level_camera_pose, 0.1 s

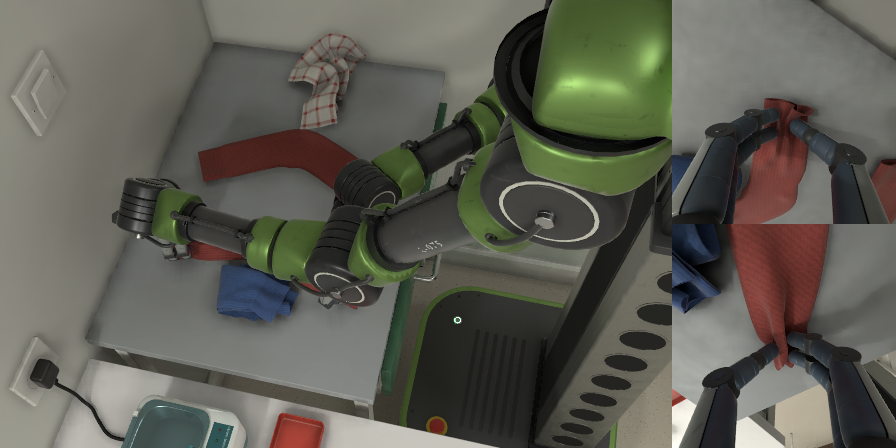R -62 1120 543, 1 100 2, 65 -2 76, 9, tips 0 -14 145, 12 12 146, -12 12 146. L -355 1119 648, 0 100 -2, -15 2 99, 12, tips 0 15 145, 12 -13 147, -12 -14 147. Base. Camera 1277, -6 85 52, 100 7 0
R485780386501600502565498576009t500500500i500500500m500500500 L411780412500600498485502599012t500500500i500500500m500500500 B500500500

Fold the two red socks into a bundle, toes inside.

R485781386502600502565498576003t500503500i500495500m500495500 L411781412500600498485502599004t500496500i500504500m500505500
